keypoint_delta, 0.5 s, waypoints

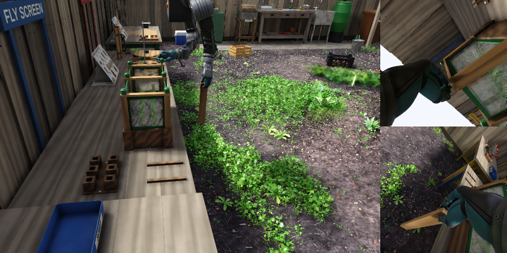R 101 560 1596, -25 94 24, 8 27 -96, 5, tips 15 37 124, 25 56 125, 6 57 124, -10 43 56. L -172 438 1704, -19 -3 -98, 98 -2 -19, 20, tips 15 -28 125, 24 -63 125, 6 -63 125, -10 -43 56. Base. Camera 1481, 1 47 88, 100 -2 0

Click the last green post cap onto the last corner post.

R500500500500501495500498505t508544472i493476487m498478487r500500500 L500507499486500503515499498t503483495i499507498m500507497r500500500 B500500500
